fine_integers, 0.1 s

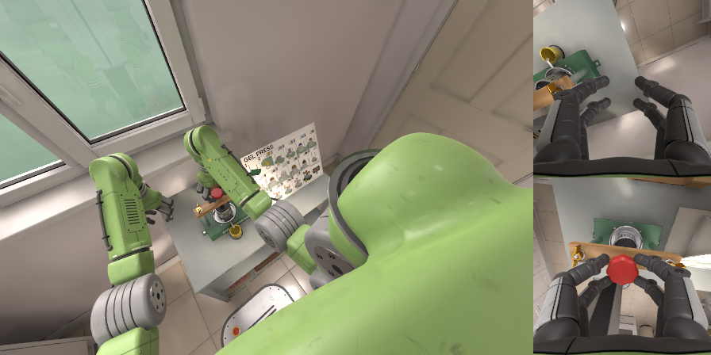R 509 -128 238, -1 6 -100, 10 -99 -6, 33, tips 19 -24 146, 18 24 146, -18 24 146, -18 -24 146. L 549 74 235, 0 1 -100, 46 89 0, 35, tips 19 25 146, 18 -26 146, -18 -25 146, -18 26 146. Base. Camera 92 -46 854, 47 -36 -81, -61 -79 0
50889,-12817,23769,-30729,-1553,65,3263,1918,-2431,14558,1842,2432,14566,-1842,2445,14582,-1842,-2404,14554,54887,7435,23526,-7353,-30496,-86,3450,1891,2478,14605,1842,-2572,14630,-1842,-2489,14625,-1842,2572,14625,0,0,0

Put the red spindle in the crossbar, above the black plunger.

50912,-12805,23831,-31411,-1579,-24,5176,1818,-3408,14608,1842,3495,14615,-1842,3565,14632,-1842,-3427,14603,54867,7483,23533,-7354,-30500,-85,3505,1895,2487,14604,1842,-2624,14622,-1842,-2499,14619,-1842,2630,14624,1,6,-2
